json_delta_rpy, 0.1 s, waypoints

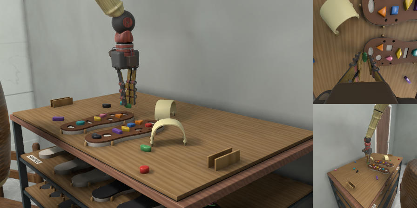R 584 -188 77, 1 1 -100, -100 9 -1, 17. Base. Camera -279 -1153 369, 71 67 -24, 68 -73 -3

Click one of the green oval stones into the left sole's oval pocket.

{"arm": {"position": {"x": -24.2, "y": -8.7, "z": -10.5}, "rotation": {"roll": 0.1, "pitch": 0.5, "yaw": -1.7}, "grip": 0.07}, "base": {"forward": 0.2, "left": 0.5, "turn_left": 0.0}}
